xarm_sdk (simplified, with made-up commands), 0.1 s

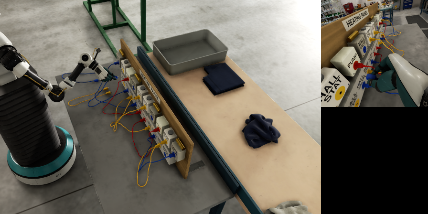R 519 -489 199, 69 -24 -68, -34 -94 0, 3, tips 17 34 125, 16 60 126, 7 45 63, -10 43 56, -22 42 51. Base. Camera -303 -1784 1506, 48 49 -72, 74 -67 4
arm.set_servo_cartesian([519.0, -489.4, 199.1, -179.7, -47.0, -20.0])
arm.set_gripper_position(25)
arm.move_thumb(17.3, 34.5, 125.1)
arm.move_index(15.9, 59.5, 126.3)
arm.move_middle(6.9, 45.1, 62.8)
arm.move_ring(-9.7, 43.2, 55.6)
arm.move_little(-22.0, 42.2, 50.6)
base.move(0.0, 0.0, 0.0)

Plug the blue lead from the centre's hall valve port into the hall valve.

arm.set_servo_cartesian([506.1, -533.7, 210.9, -179.7, -47.0, -20.4])
arm.set_gripper_position(5)
arm.move_thumb(18.3, 48.5, 121.1)
arm.move_index(17.8, 47.0, 122.0)
arm.move_middle(6.9, 45.2, 62.8)
arm.move_ring(-9.8, 43.5, 55.6)
arm.move_little(-21.7, 42.2, 50.5)
